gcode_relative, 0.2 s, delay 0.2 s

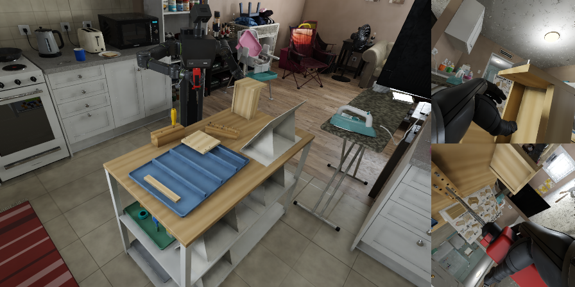R 695 -143 1106, 99 14 1, -14 99 -6, 31, tips 13 -3 105, 21 44 100, 4 38 100, -12 40 99, -24 48 90. L 472 304 945, 73 -65 -21, -65 -58 -48, 44, tips 13 -11 105, 17 -67 105, 4 -67 105, -10 -68 102, -23 -70 91. Base. Camera 2029 -510 1646, -77 29 -57, 30 95 7

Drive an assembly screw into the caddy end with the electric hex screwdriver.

T1 G91 G1 X18.3 Y22.8 Z-28.9 A-1.0 B0.6 C-2.6 S16.6
T2 G91 G1 X-15.8 Y-6.8 Z-10.6 A-9.3 B3.1 C-0.2 S43.8
